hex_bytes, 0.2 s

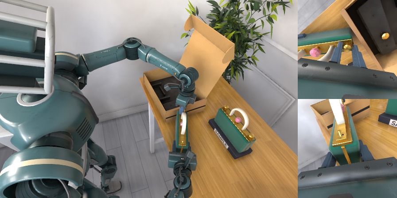R 132 724 383, 12 30 95, 99 0 -13, 52. L 151 656 532, 1 100 0, 49 0 87, 26. Base. Camera 777, -2 73 68, 100 2 0

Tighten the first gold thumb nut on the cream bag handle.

8008008008008008009E8800800800800800800ACB800800800
